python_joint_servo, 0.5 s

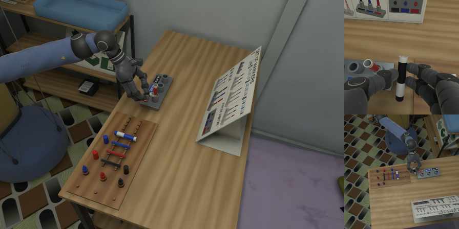R joints 20 2 -28 93 18 -79 102, 887 -6 128, 55 3 -83, 0 -100 -4, 12, tips 0 -17 176, 15 18 177, -15 17 178. Torso joints 877. Base. Camera 1149 -723 886, -12 64 -76, 96 28 8
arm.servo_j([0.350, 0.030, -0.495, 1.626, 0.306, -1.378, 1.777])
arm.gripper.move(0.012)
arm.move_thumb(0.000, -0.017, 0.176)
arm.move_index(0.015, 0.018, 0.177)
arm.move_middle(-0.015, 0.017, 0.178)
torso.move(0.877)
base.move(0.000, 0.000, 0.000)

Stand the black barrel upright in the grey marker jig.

arm.servo_j([0.408, 0.115, -0.855, 1.628, 0.612, -1.026, 1.806])
arm.gripper.move(0.000)
arm.move_thumb(0.000, -0.008, 0.172)
arm.move_index(0.015, 0.011, 0.175)
arm.move_middle(-0.015, 0.009, 0.175)
